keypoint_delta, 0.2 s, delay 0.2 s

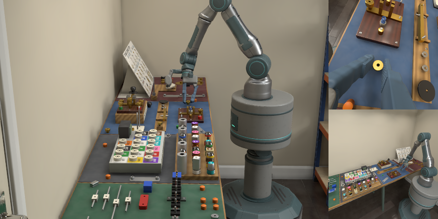R 113 831 2609, -7 83 -55, -100 -2 10, 24. Base. Camera 1626, 0 32 95, 100 1 0

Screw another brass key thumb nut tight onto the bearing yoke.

R498512519494472466510474464 B500500500
